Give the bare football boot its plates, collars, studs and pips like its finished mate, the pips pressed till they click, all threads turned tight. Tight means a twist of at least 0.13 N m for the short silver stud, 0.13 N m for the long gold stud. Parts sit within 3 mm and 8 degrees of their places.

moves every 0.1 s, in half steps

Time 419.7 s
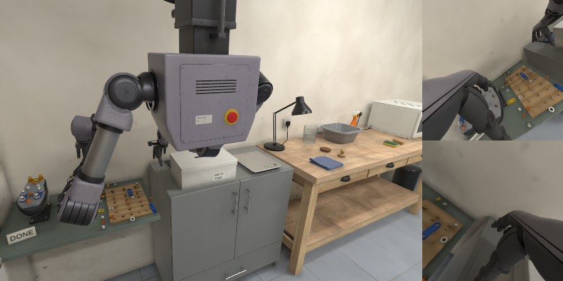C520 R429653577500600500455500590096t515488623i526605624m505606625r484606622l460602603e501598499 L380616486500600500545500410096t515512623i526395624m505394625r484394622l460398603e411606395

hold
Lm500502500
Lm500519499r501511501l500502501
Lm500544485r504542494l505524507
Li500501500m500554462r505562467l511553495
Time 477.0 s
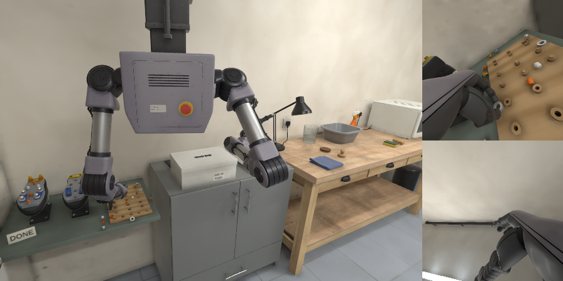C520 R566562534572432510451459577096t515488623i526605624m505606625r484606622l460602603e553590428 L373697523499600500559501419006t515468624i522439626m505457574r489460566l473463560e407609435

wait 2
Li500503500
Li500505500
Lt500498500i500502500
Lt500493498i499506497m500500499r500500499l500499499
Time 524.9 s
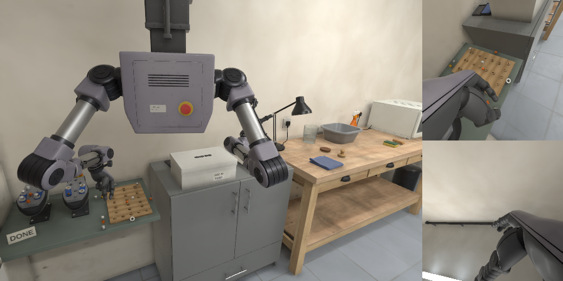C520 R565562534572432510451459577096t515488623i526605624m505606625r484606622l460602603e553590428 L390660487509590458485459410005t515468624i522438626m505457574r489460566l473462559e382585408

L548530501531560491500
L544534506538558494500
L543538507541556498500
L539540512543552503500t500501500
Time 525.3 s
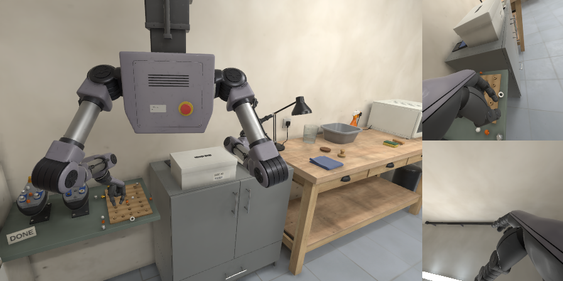C520 R565562534572432510451459577096t515488623i526605624m505606625r484606622l460602603e553590428 L399667489499598482447484417005t515468624i522438626m505457574r489460566l473462559e393586405

L538544518546548506500
L535548519547542509500
L532552522545538513500
L528556525543532516500
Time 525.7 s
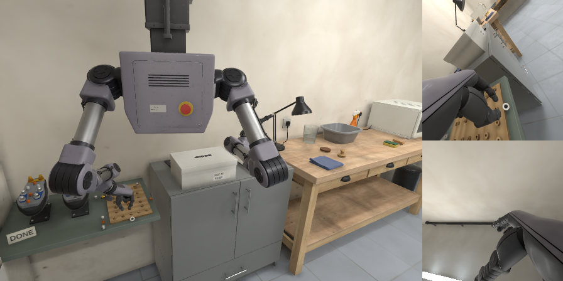C520 R565562534572432510451459577096t515488623i526605624m505606625r484606622l460602603e553590428 L406678495491598517425504434006t515469624i522438626m505457574r489460566l473462559e403589405

L525562526542528518500
L521558521538522518500
L512548517528514516500
L506534512516508512500
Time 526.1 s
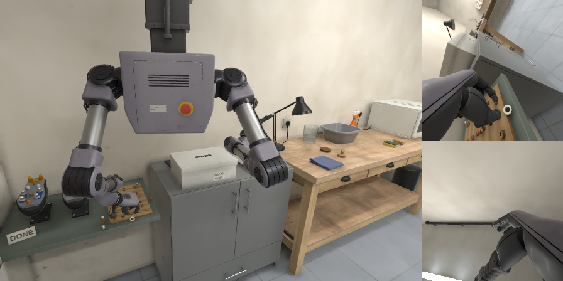C520 R566562534572432510451459577096t515488623i526605624m505606625r484606622l460602603e553590428 L410689501483589541416509447006t515469624i522438626m505457574r489460566l473462559e409593410

L503524508510506507500
L503512504505504503500
hold
L500500500
L500500500500500500500
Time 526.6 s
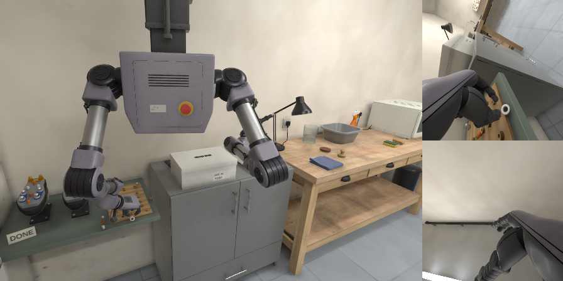C520 R566562534572432510451459577096t515488623i526605624m505606625r484606622l460602603e553590428 L410691501482588545415508449006t515469624i522438626m505457574r489460566l473462559e409595411

hold
hold
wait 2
L499508502502498501500
L497518505
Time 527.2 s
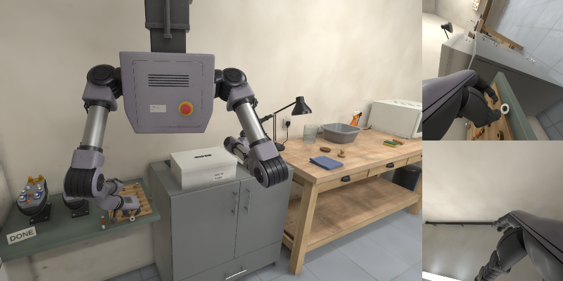C520 R565562534572432510451459577096t515488623i526605624m505606625r484606622l460602603e553590428 L410693502481587545415509448006t515469624i522438626m505457574r489460566l473462559e409595412

L499522506502498501500
L497520505
L498518504
L498516504
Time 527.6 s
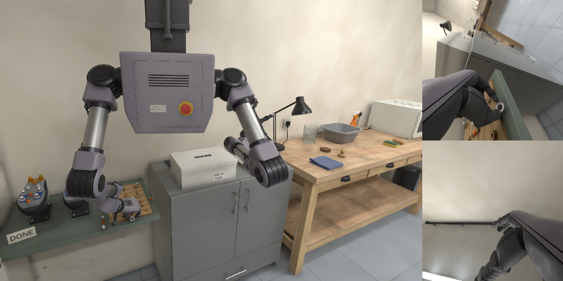C520 R565562534572432510451459577096t515488623i526605624m505606625r484606622l460602603e553590428 L410697503481587546415509448006t515469624i522438626m505457574r489460566l473462559e408597415

L498512504
L499508502
hold
Li500501500
hold
Lt501499501
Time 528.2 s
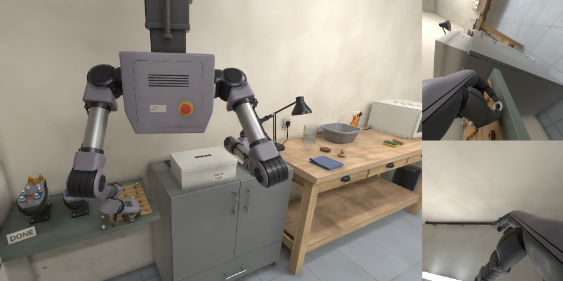C520 R566562534572432510451459577096t515488623i526605624m505606625r484606622l460602603e553590428 L409698503481587546415509448006t514469624i522438626m505457574r489460566l473462559e408598416

hold
Lt501496500
Lt501494500
Lt500493500
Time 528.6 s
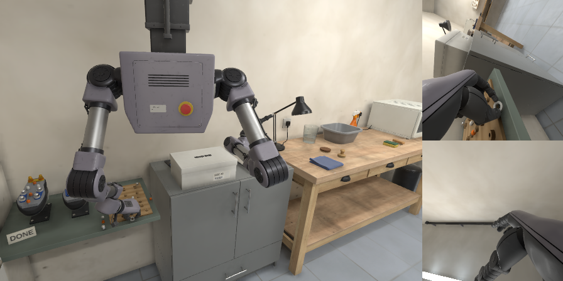C520 R565562534572432510451459577096t515488623i526605624m505606625r484606622l460602603e553590428 L409698503480587546415508448004t514466625i522438626m505457574r489460566l473462559e408598416

hold
Lt501492499
Lt501494498i499504499
Lt502490496i499509497m500500499r500499498l500500499
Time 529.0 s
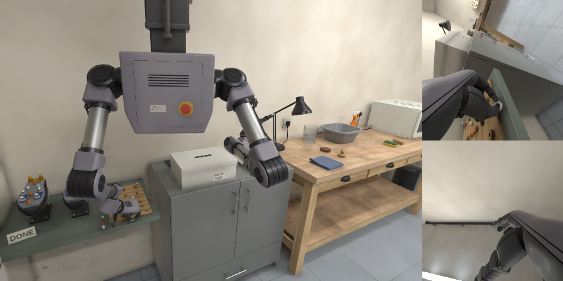C520 R565562534572432510451459577096t515488623i526605624m505606625r484606622l460602603e553590428 L409698503480587546415508448000t514462625i522438626m505457574r489460566l473462559e408598416

Lm500500497r500500497l500500498
Lr500500497l500500497
Lm500500497r500500497
Lt502491498i500507498m500500497l500500498
Lt502490497i499508497m500500497r500499498l500500498
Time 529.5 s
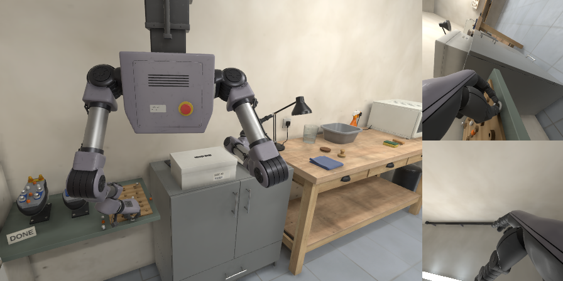C520 R565562534572432510451459577096t515488623i526605624m505606625r484606622l460602603e553590428 L409698503480587546415508448000t514461624i521441625m505457570r489460562l473462556e408598416

L501502503t502489497i499509497m500500497r500499498l500500498
L501500503t502488496i499511496m500500497r500499497l500499498
L501496503
L502490501t502486495i499513495m500499498r500499498l500499498
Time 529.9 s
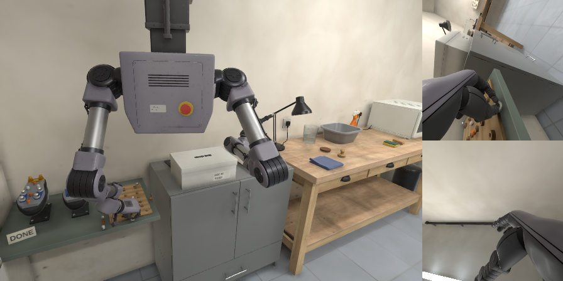C520 R566562534572432510451459577096t515488623i526605624m505606625r484606622l460602603e553590428 L409697503480587546415508448000t514460624i521441625m505457566r488459559l473461553e408598415

L502482496
L498464495497506501500m500499498r500499498l500499498
L493444497494516504500
L475422497488532506500
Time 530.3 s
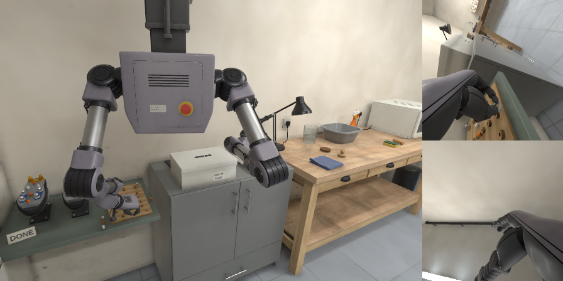C520 R566562534572432510451459577096t515488623i526605624m505606625r484606622l460602603e554590428 L409690502482588545412506452000t512460624i521441625m505455564r488457556l472460551e408595412

L460408496484546506500
L443410495479554507500
L436424494479556507500
L431432496479558507500
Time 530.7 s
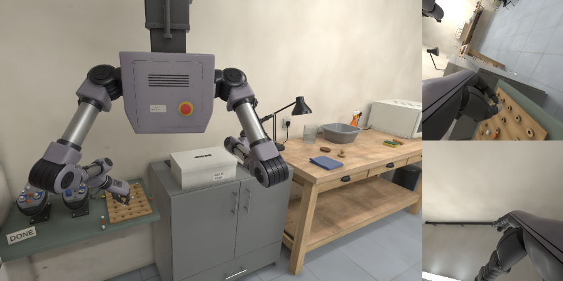C520 R566562534572432510451459577096t515488623i526605624m505606625r484606622l460602603e554590428 L399672501493593537401497487000t512460624i521441625m505455564r488457556l472460551e382588411

L427442496476558508500
L424450497476558508500
L421454498477558507500
L417460498477558507500
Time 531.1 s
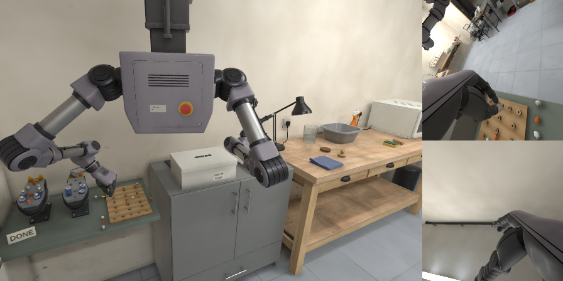C520 R565562534572432510451459577096t515488623i526605624m505606625r484606622l460602603e554590428 L385662499499597525404493525000t512460624i521442625m505455564r488457556l472460551e352577427

L410462497477560507500
L405466494479558507500
L401470494479556507500
L394476494480548508500
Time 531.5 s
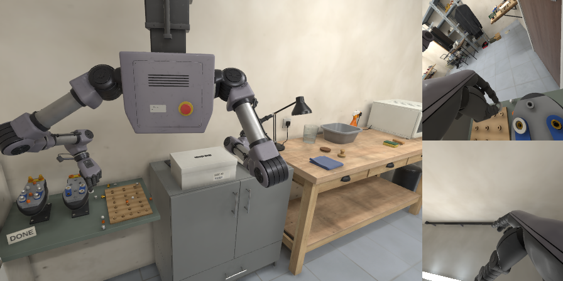C520 R565562534572432510451459577096t515488623i526605624m505606625r484606622l460602603e554590428 L366654497501600509424495564000t512460624i521442625m505455564r488457556l472460551e341572440

L394482494484538506500
L410492492489520504500
L435502493
L461510494500502500500
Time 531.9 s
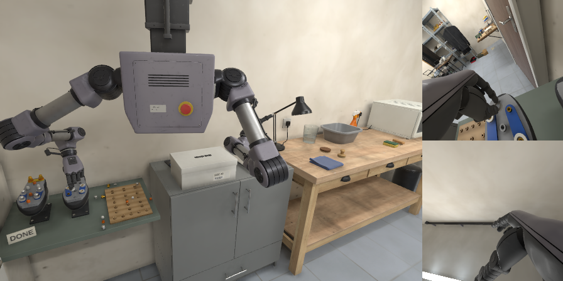C520 R565562534572432510451459577096t515488623i526605624m505606625r484606622l460602603e554590428 L345651496498600499440500580000t512460624i521442625m505455564r488457556l472460551e338570446

L478512496
L491510500
hold
hold
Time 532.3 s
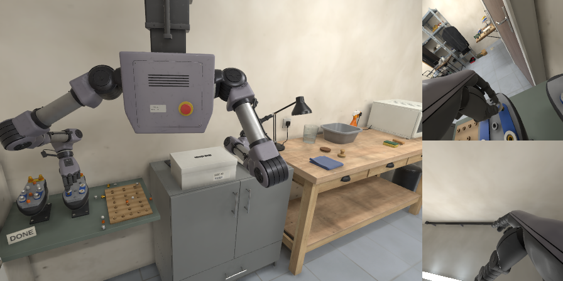C520 R566562534572432510451459577096t515488623i526605624m505606625r484606622l460602603e553590428 L342652495499600499441500581000t512460624i521442625m505455564r488457556l472460551e338571446

hold
hold
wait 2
L498506499499500502500
L499514497
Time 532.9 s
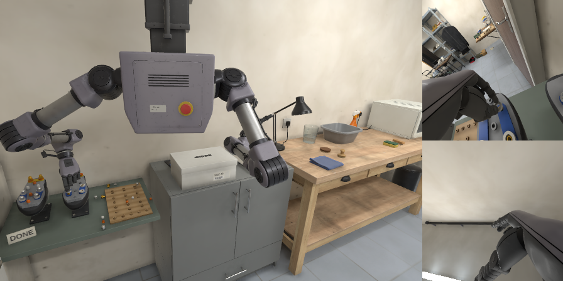C520 R565562534572432510451459577096t515488623i526605624m505606625r484606622l460602603e553590428 L341653495498600499441500581000t512460624i521442625m505455564r488457556l472460551e339572446

L501514498
L500508500
L497506501
L500508500
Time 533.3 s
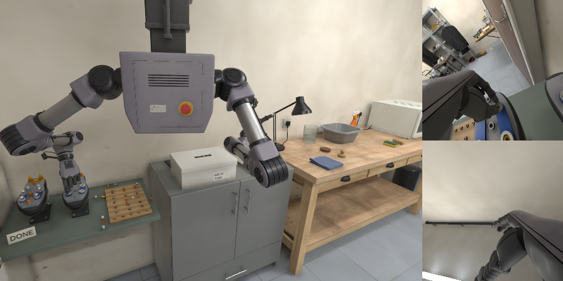C520 R565562534572432510451459577096t515488623i526605624m505606625r484606622l460602603e553590428 L341655495498600499441500581000t512460624i521442625m505455564r488457556l472460551e341575445

L500508500
L500506500
hold
L500502500
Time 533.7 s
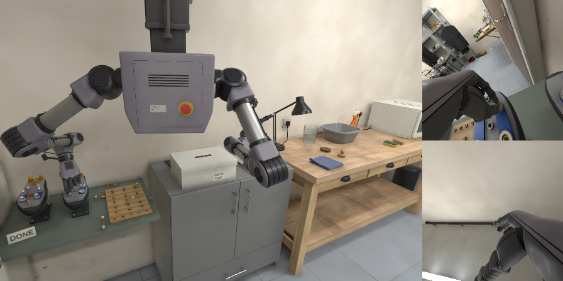C520 R565562534572432510451459577096t515488623i526605624m505606625r484606622l460602603e553590428 L341656495498600499441500581000t512460624i521442625m505455564r488457556l472460551e342577445

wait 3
Lt504489496i499510496
Lt503499498i500503498m500501504r500501504l500501503
Lt503510500i501495500m500502508r500501505l500501504
Lt502513501i501492501m500500506r500503507l501503506
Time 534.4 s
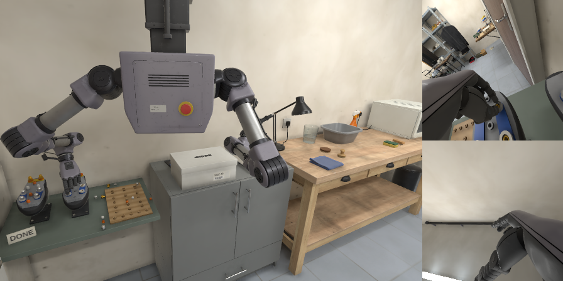C520 R566562534572432510451459577096t515488623i526605624m505606625r484606622l460602603e553590428 L341657495498600499441500581000t515462623i521442624m505457568r488458560l473461554e342577445

Lt501514501i501491501m500500506r500502507l500502506
Lt500508501m500500504
Lt500502500i500499500m500500503
hold
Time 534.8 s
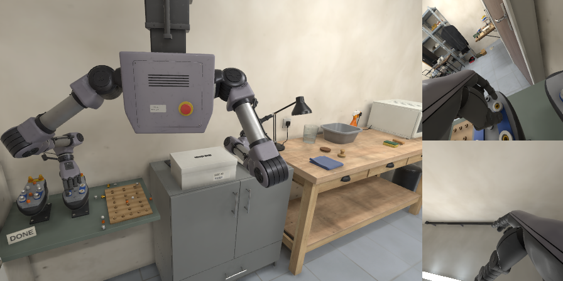C520 R565562534572432510451459577096t515488623i526605624m505606625r484606622l460602603e553590428 L341657495498600499441499581014t515474624i522433625m505456574r489460566l473463560e343577445

hold
L500498500
L500494500
L500488500
L497478505500496504500
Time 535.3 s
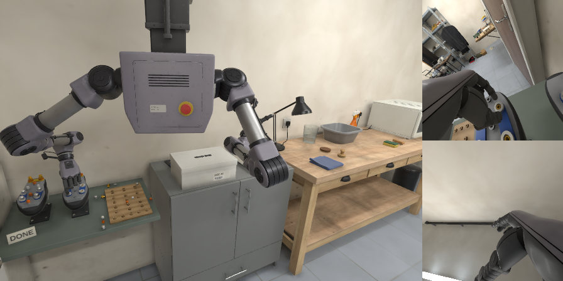C520 R566562534572432510451459577096t515488623i526605624m505606625r484606622l460602603e553590428 L341655495497600499440499580014t515474624i522434625m505456574r489460566l473463560e341575445

L496462513502490510500
L497450530504480520500
L499444548507468528500
L501450558510458529500
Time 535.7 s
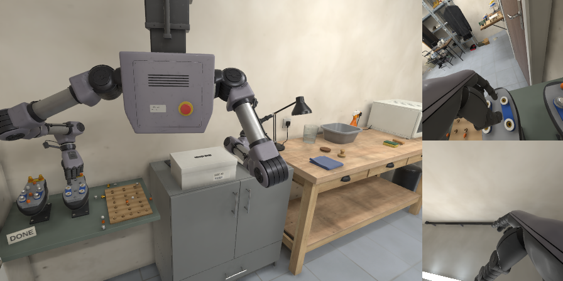C520 R566562534572432510451459577096t515488623i526605624m505606625r484606622l460602603e554590428 L340644503481598501428486568014t515474624i522434625m505456574r489460566l473463560e334563448

L500460560515454529500
L499470562520452527500
L497478565522452524500
L496484560522456519500
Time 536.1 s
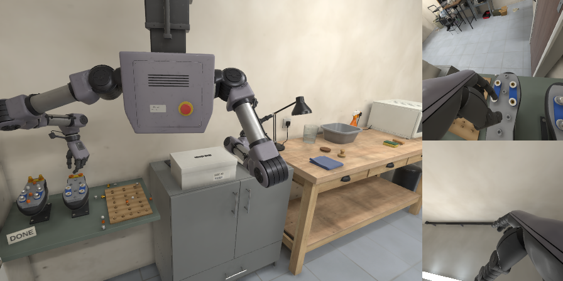C520 R565562534572432510451459577096t515488623i526605624m505606625r484606622l460602603e553590428 L339638515463593503415465540014t515474624i522434625m505456574r489460566l473463560e330556452

L494490548520466514500
L492494534515478510500
L493498523511488505500
L496500513507492503500
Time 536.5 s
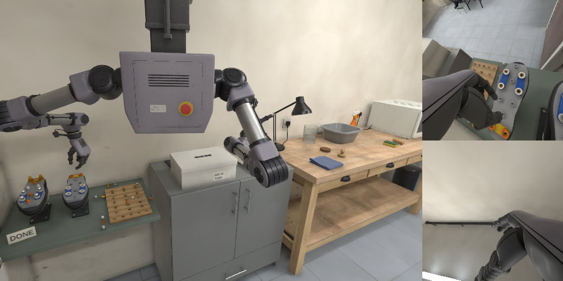C520 R566562534572432510451459577096t515488623i526605624m505606625r484606622l460602603e553590428 L338636523455589506413455519014t515474624i522434625m505456574r489460566l473463560e330557452

hold
hold
hold
B502498503
L499500502 B507494512
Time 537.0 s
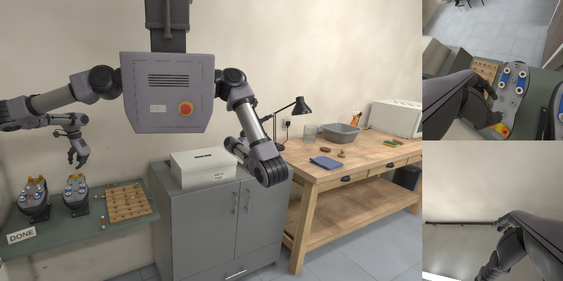C520 R565562534572432510450459577096t515488623i526605624m505606625r484606622l460602603e554590429 L337636523454589506413454517014t515474624i522434625m505456574r489460566l473463560e330557452

B515487524
B523481537
B530475548
B537470558
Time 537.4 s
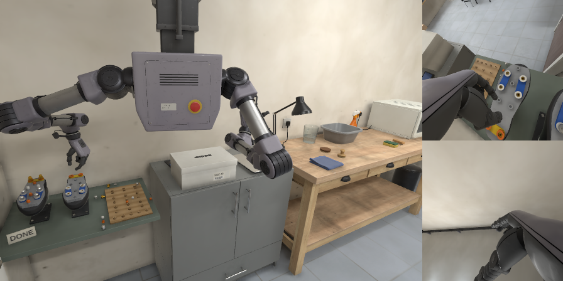C520 R564562554571432518443459571096t515488623i526605624m505606625r484606622l460602603e563590448 L338636519454589501412454508014t515474624i522434625m505456574r489460566l473463560e339557448

B542467566
B546464573
B548463576
B550462579
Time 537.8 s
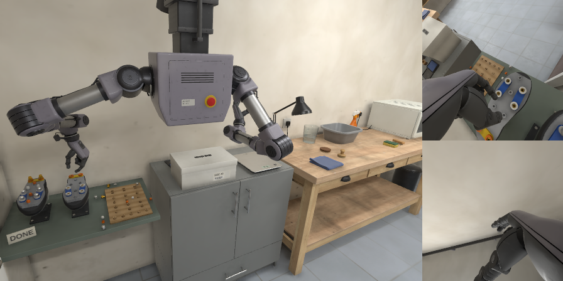C520 R555562593566432532429459558096t515488623i526605624m505606625r484606622l460602603e576590489 L341636512455589492412454490014t515474624i522434625m505456574r489460566l473463560e357557443

B549463577
L499500499 B546464573
B543466569
B539469562
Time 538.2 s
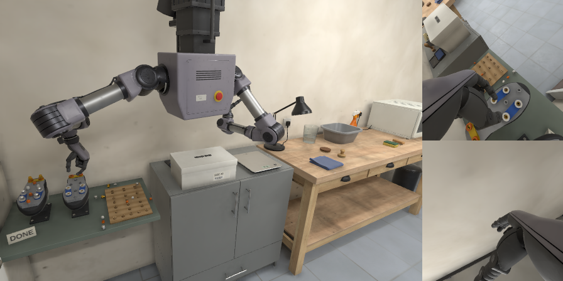C520 R536562632557432546418459541096t515488623i526605624m505606625r484606622l460602603e580590535 L346637506458589482416454470014t515474624i522434625m505456574r489460566l473463560e376557441

B532475550
B525480540
B517486529
B509492516
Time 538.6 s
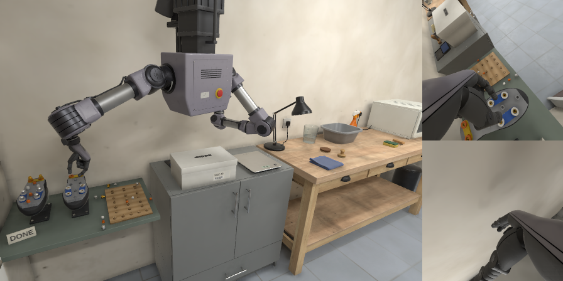C520 R522561652551432552414459530096t515488623i526605624m505606625r484606622l460602603e577590561 L349637503460589477421454460014t515474624i522434625m505456574r489460566l473463560e387557442

hold
hold
hold
hold
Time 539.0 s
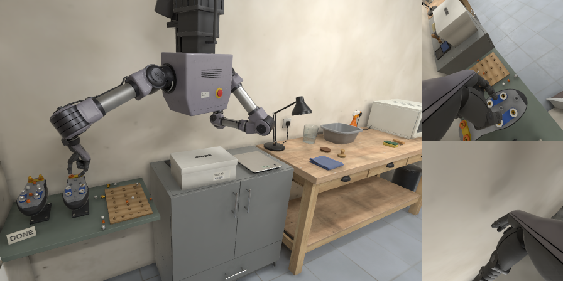C520 R521562653550432553414459529096t515488623i526605624m505606625r484606622l460602603e577590563 L349636502461589476421454459014t515474624i522434625m505456574r489460566l473463560e388558442

hold
L500496513503488496500
L499494529505472491500
L497504553506456486500
